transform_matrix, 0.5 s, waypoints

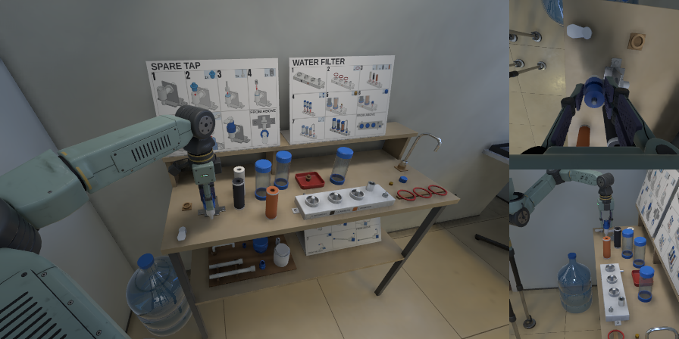R 712 2 98, 0 0 -100, 100 5 0, 33. Base. Camera 242 -22 518, 80 -20 -57, -25 -97 0
matrix: -0.048 0.999 0.001 0.712 0.999 0.048 0.001 0.002 0.001 0.001 -1.000 0.098; gripper: 0.033
base: 0.000 0.000 0.000

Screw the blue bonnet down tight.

matrix: 0.886 0.463 0.002 0.712 0.463 -0.886 0.000 0.002 0.002 0.001 -1.000 0.096; gripper: 0.001
